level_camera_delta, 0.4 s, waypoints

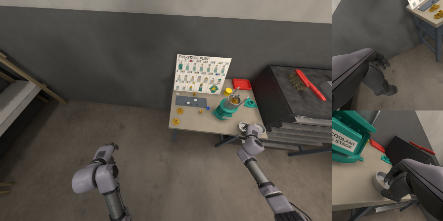R 567 776 265, 21 94 27, 56 -34 75, 21, tips 15 29 124, 22 65 125, 5 65 125, -11 40 66, -27 38 60. L -286 659 82, -5 100 -2, 12 -1 -99, 59, tips 15 -10 125, 24 -84 126, 5 -84 125, -14 -85 122, -36 -84 109. Base. Camera 1574, 0 87 49, 100 0 0

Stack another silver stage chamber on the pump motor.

R498516500500500500486t500508500i499493500m500492500r500500500l500500500 L500500500500500500501t500500500i500500500m500500500r500500500l500500500 B500500500
